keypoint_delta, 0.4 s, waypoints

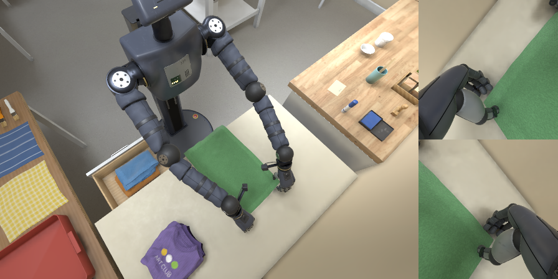R 177 1022 25, -6 100 4, 82 8 -57, 32, tips 15 23 124, 21 70 125, 4 70 126, -13 71 122, -28 72 109. L 365 1023 189, -3 100 7, -39 -7 92, 32, tips 15 -23 124, 21 -71 125, 4 -70 125, -12 -71 121, -28 -73 109. Base. Camera 1839, 2 92 38, 100 -2 0

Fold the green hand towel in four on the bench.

R500505500504501497496500502t500501501i500499500m500498500r500498500l500498500 L500506500501501497497500505t500498500i500502501m500502500r500502500l500502500 B500500500
